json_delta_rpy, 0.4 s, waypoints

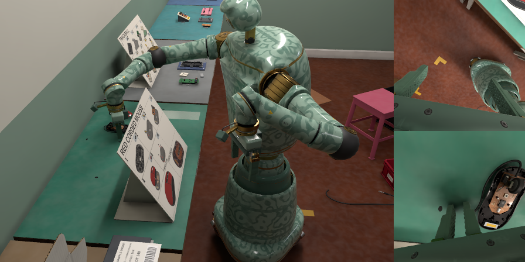R 622 -143 15, -1 0 -100, -6 -100 0, 16. L 339 441 197, 0 0 -100, 0 -100 0, 110. Base. Camera 776 1270 903, -28 -80 -53, -94 34 -1

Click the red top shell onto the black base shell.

{"right": {"position": {"x": 0.0, "y": 0.0, "z": 12.0}, "rotation": {"roll": -0.2, "pitch": -0.2, "yaw": 0.2}}, "left": {"position": {"x": 0.9, "y": 0.1, "z": -0.4}, "rotation": {"roll": 0.0, "pitch": 0.1, "yaw": 0.1}}, "base": {"forward": 0.2, "left": -0.6, "turn_left": 0.1}}
